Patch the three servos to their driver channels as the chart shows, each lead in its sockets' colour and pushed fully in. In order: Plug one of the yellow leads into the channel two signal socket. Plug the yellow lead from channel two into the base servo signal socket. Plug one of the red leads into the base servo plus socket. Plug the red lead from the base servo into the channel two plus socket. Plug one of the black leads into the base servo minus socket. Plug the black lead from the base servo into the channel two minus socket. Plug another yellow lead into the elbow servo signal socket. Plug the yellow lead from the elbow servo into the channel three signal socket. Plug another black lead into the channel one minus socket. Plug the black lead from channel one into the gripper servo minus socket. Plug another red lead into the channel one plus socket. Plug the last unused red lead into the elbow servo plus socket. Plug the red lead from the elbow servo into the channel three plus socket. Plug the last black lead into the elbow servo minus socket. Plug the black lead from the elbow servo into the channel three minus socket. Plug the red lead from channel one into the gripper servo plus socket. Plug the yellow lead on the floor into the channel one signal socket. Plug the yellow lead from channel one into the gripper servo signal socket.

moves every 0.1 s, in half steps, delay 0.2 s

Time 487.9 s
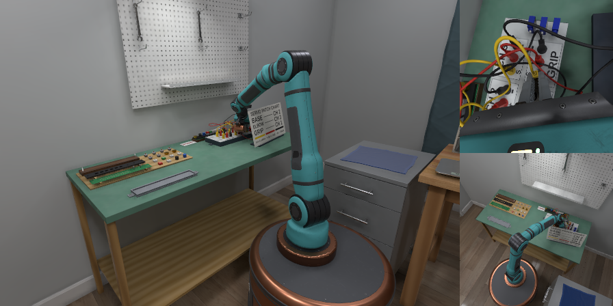C520 R525613678523583552591501459010

hold
hold
hold
hold
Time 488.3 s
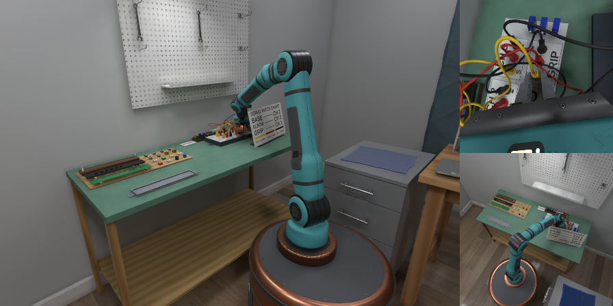C520 R525613678522583552591501459019

hold
hold
hold
R498490495
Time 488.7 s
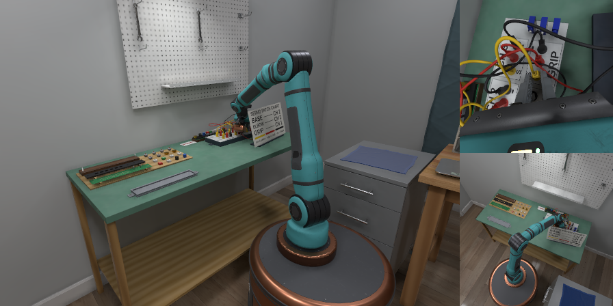C520 R525613678522583552591501459019

R496482491
R492468486
R490454483
R486440478
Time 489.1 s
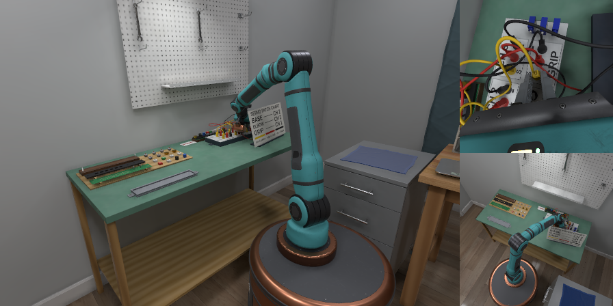C520 R525612678523583552591501459019

R482428475
R478416470
R475408467
R470402463
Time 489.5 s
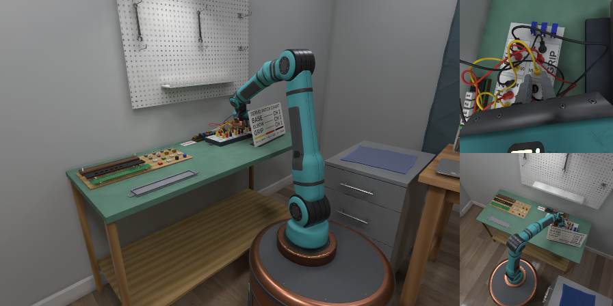C520 R522602674523583552591501459019

R466404463
R467414464
R471430469
R482454479
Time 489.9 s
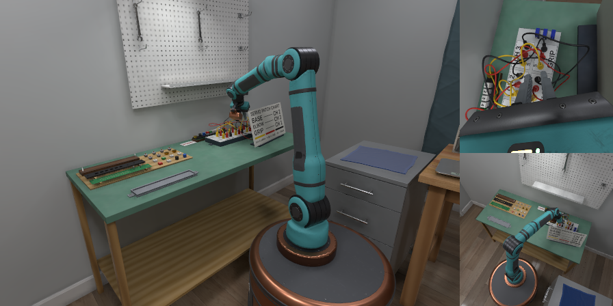C520 R518588669523583552591501459019

hold
hold
hold
hold
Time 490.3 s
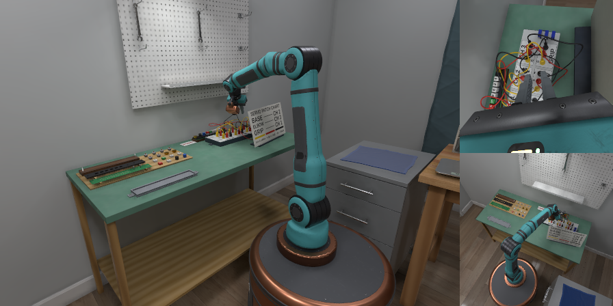C520 R515581666523583552591501459019

R492494486500500500540
R479490472500500500540
R458482449500500500540
R440478428500500500540
R423478409500500500540
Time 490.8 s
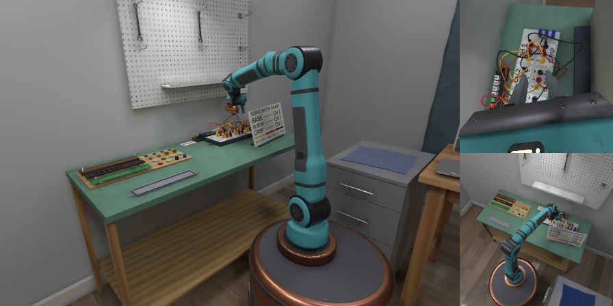C520 R513580664523583552591501459057

R413482396500500500524
R407492388
R406504386
R415514396
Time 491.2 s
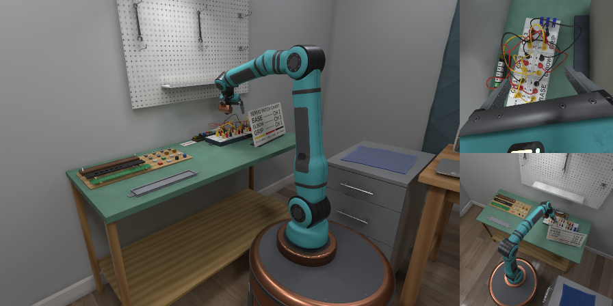C520 R501577650523582552591501459110

R427518410
R446516432
R464512453
R480506474
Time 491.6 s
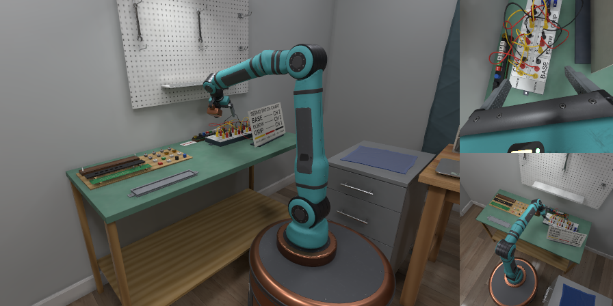C520 R487579634523582552591501459110

hold
hold
hold
hold
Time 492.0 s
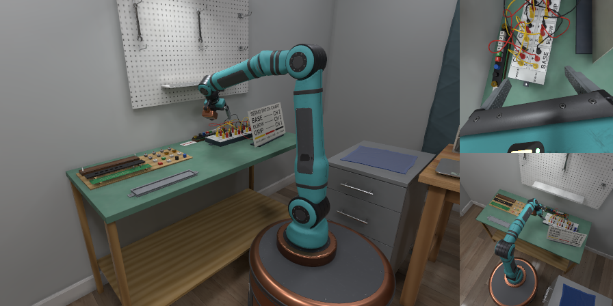C520 R484580630523583552591501459110

hold
hold
hold
hold
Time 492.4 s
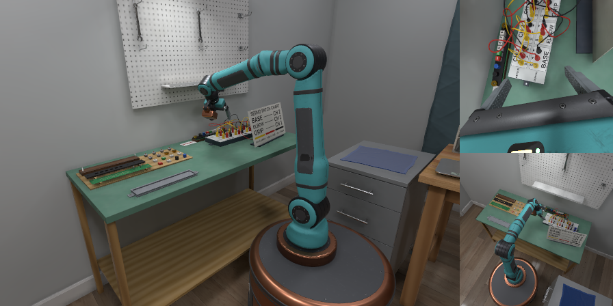C520 R483580630523583551591501459110

hold
hold
hold
hold
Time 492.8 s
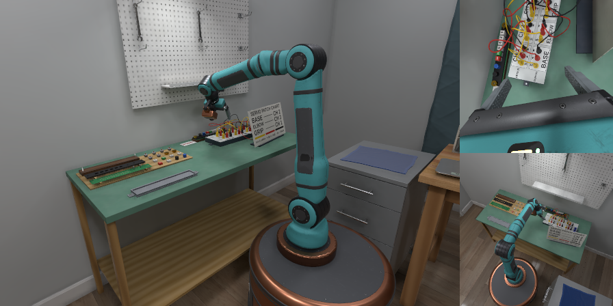C520 R483580630523583551591501459110

done
